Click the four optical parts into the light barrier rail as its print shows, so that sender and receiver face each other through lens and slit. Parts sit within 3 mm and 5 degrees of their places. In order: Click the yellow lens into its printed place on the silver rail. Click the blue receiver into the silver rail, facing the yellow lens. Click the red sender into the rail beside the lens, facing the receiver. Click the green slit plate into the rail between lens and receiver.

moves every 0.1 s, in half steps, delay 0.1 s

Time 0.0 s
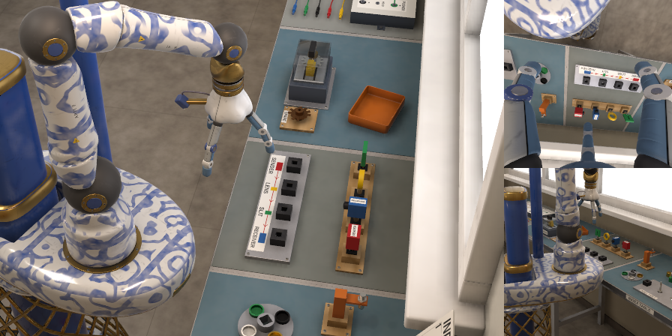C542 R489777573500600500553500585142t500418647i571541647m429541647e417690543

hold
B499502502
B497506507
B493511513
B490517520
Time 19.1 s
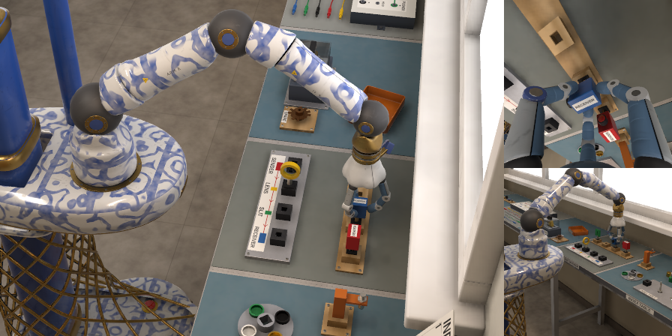C542 R561829582500600500533500406037t500473646i523513646m478513646e491730605

Rt500530484i464479474m536479474
Rt500530482i466480473m535480472
Rt500526486i471483479m531481477
hold
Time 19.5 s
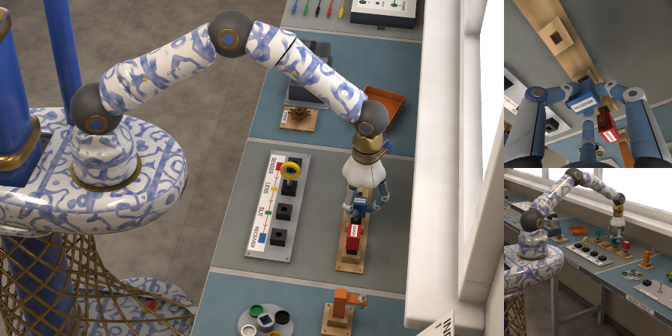C542 R561829582500600500533500406025t500477644i516509643m483511644e491730605

Rm530481477
Ri471484479
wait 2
R500492500
R500482500
R498466500
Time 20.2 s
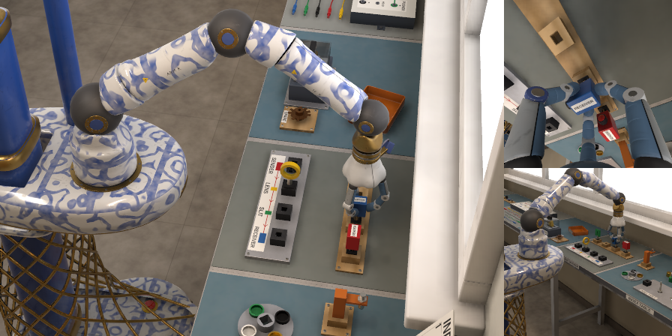C542 R561828582500600500533500406025t500478644i516509643m483511644e491730605

R498452500500502500500
R496448499500510500500i471484480m529480477
R492450498500518500500t500527485i470483478m531479475
R486464497500526500500t500530482i467481474m534477471
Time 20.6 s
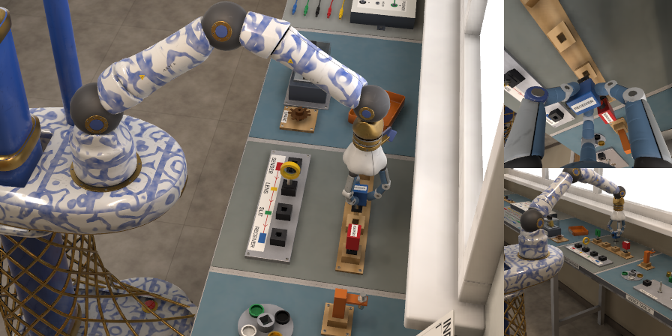C542 R560818581501600500528500404025t500477644i516509643m483511644e488726605

R482478496500534500500
R477490493500538500500
R473496492500538500500e486486515
R467500493502536500500e486484515
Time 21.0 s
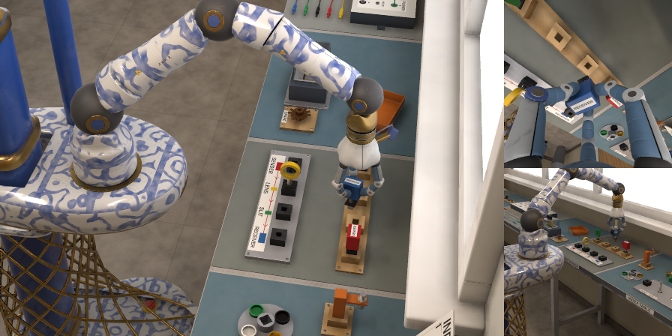C542 R556814580501600500502500400025t500478644i516509643m482510644e485722607

R461500490500536500500
R456498486500536500500
R450498487500536502500
R444498486500536502500
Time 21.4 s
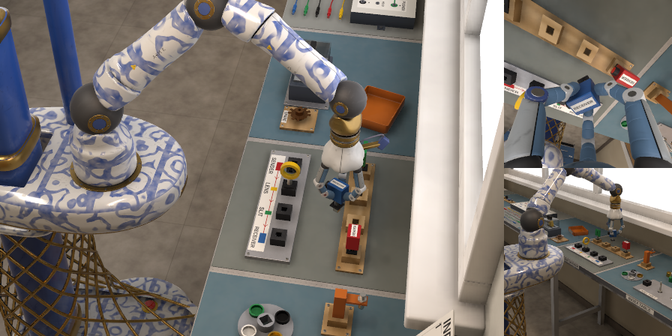C542 R547814578501600500475500403025t500478644i516509643m482510644e481717610

R440500485500536500500
R440500485500536500500
R440500485500538502500
R444498486500538502500
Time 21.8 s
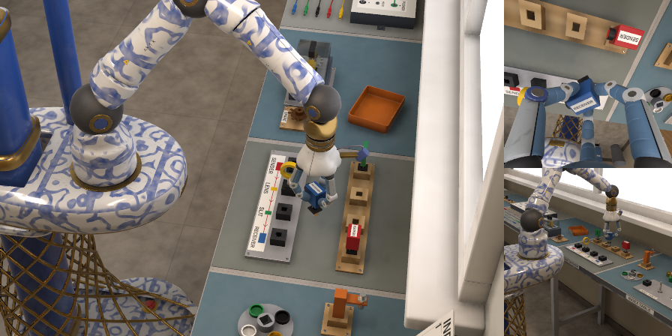C542 R534814574501600500449500414025t500478644i516509643m482510644e474711611

R448498487500536500500
R455500488500536500500
R461500490502536502500
R465498490502536502500
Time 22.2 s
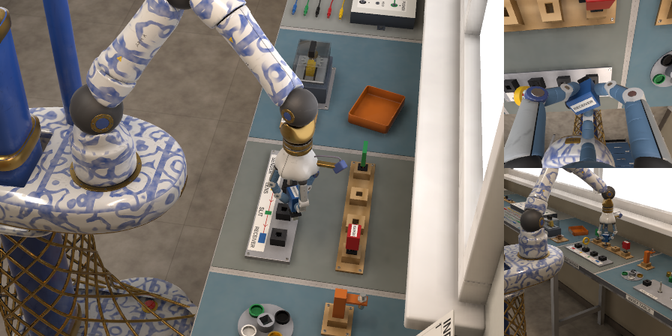C542 R523814572501600500427500432025t500478644i516509643m482510644e468706612

R469500491500536500500i468482475m534477470
R477504495500536500500
R482506496500536502500
R487512495500530502500
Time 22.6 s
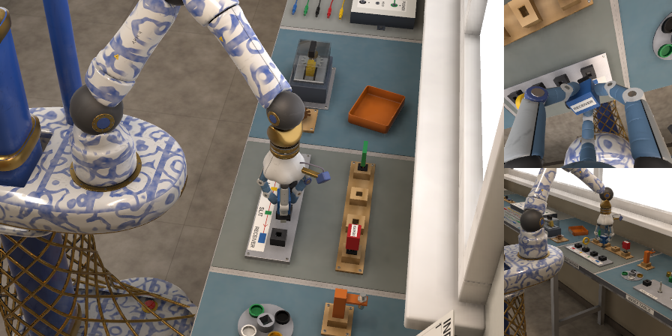C542 R517815570500600500410500457025t500478644i516509643m482510644e466705613

R490516498500520500500
R496514499500512500500
R498508500
R500504500
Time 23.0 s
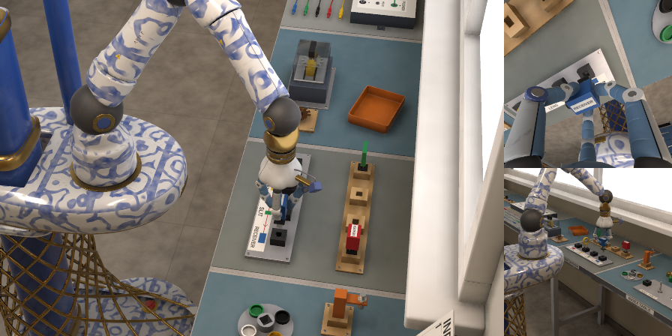C542 R515817569500600500406500467025t500478644i516509643m482510644e467706614

hold
hold
hold
R498508500502502498500
R496518499504502499500
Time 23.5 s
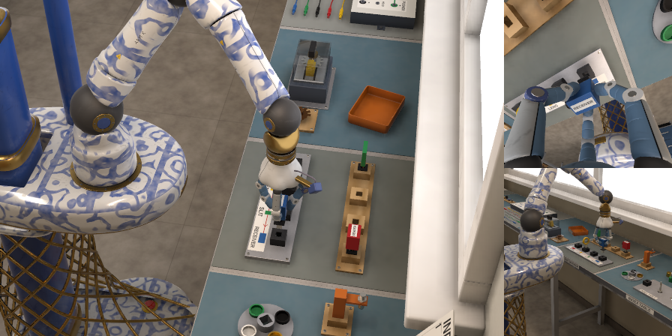C542 R515819570500600500405500468025t500478644i516509643m482510644e468706614

R496524499
R498522498502502500500
R500518500i469482476m534476469
R500514500
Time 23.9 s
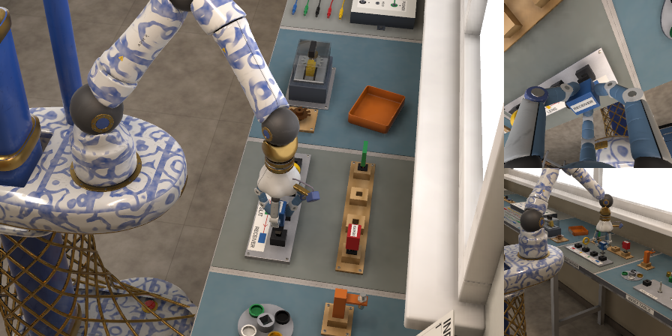C542 R515823569500600502405501469025t500478644i516509643m482510644e470708612

R500514500
R500516500
R500522500
R498524500t499531481
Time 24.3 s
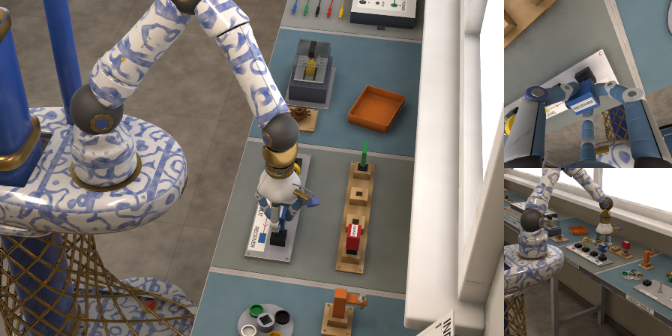C542 R515827569500600502405501469025t500477644i516509643m482510644e472710612

R498522500
R500528500
R500532500t500530483i467481473m535480472
R500536502
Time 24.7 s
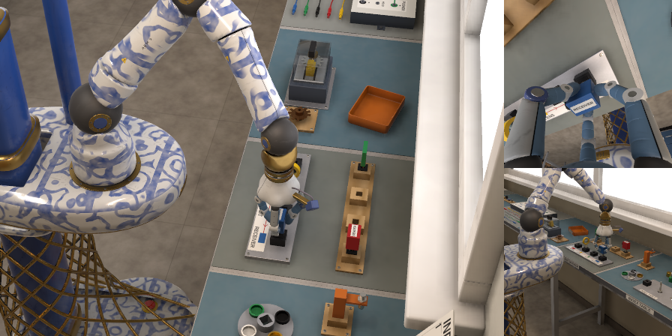C542 R515829569501600503405501469024t500478644i515509642m482510643e474711611

hold
R499526506i471482478
R498516508
R498506508
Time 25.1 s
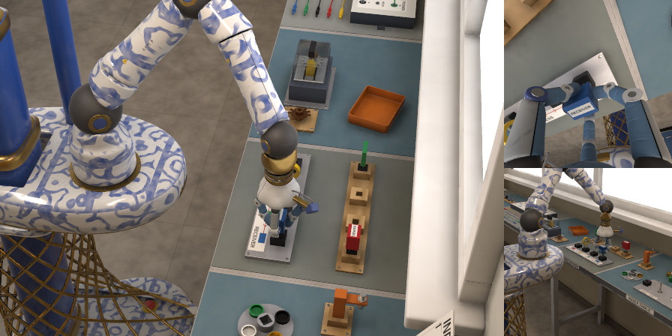C542 R515830568501600502405502469021t500479643i512508639m484512643e475711611

R498498508
R499494506
R499494506500498500500
hold
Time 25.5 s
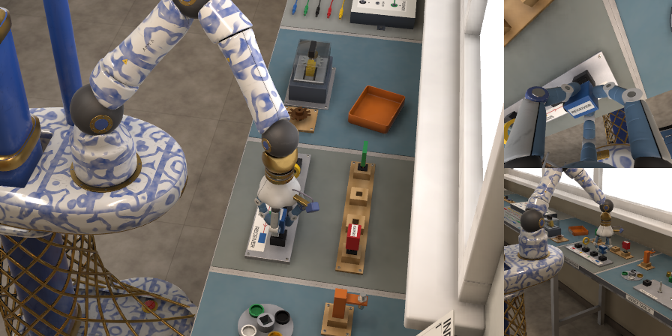C542 R515829568500600502405501469021t500478644i512508640m484512644e474711611

hold
Rt500516492i484490490m519487488
Rt500500499i499500500m501500500
Rt500499500i501500500m499500500
Rt500499500i501500500m499501500
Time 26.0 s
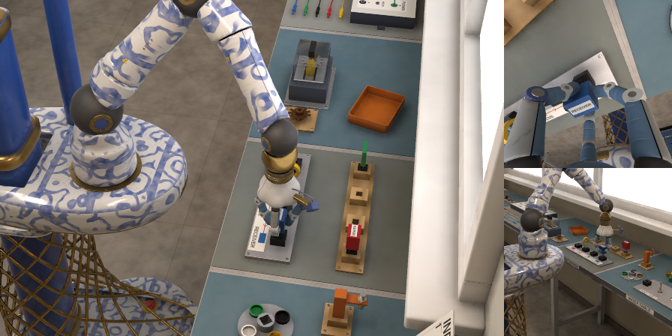C542 R515829569501600502405501469025t500477645i514509641m483513645e474711611

R499498506t500499500i500500499m499500500
Rt500498500i500500499m498501500
Rt500497499i500501499m497501499
hold
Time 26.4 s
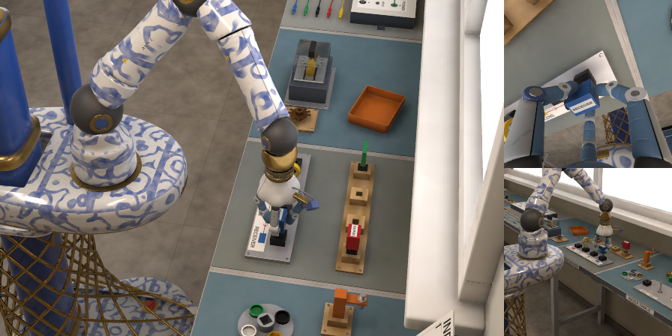C542 R515829569501600502405501468030t500474645i517510642m482514645e473710611

hold
Rt500501500m499500500
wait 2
R500492500t500498502i505503503m495501502
R500482500t500496502i508505504m494501502
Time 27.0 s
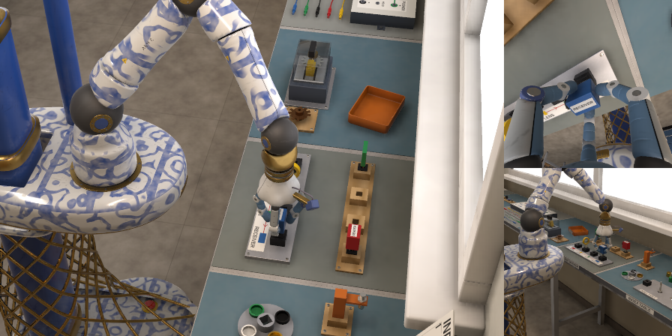C542 R515828569500600502405501468033t500473645i518511642m479515644e473710611

R500466500t500496502i510506505m494501502
R500452500t500497501i507503503m496501501
R505446497
R513450495t500498500
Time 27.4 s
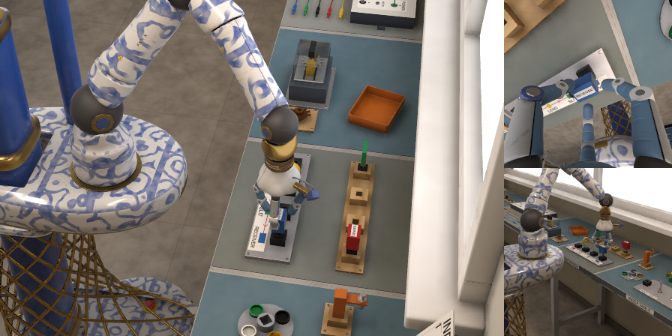C542 R515820569501600502405501468046t500469646i527516647m473516646e469707612

R531464490t500499500
R550476486
R572490481498500502500
R585498476m499500500e561550495
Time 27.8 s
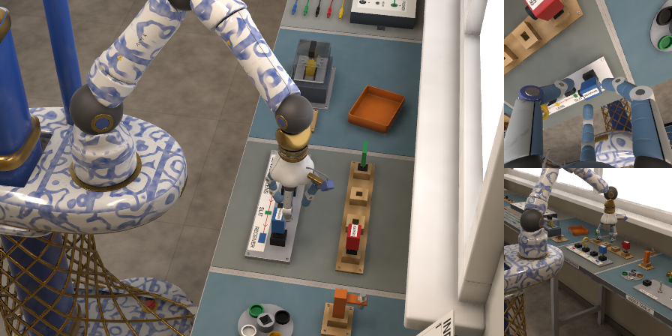C542 R523813567500600502405501468048t500468646i528516647m473516646e469707612

R594500473498498500500e562556487
R594500473e558558478
R585504478498500498500
R572510479
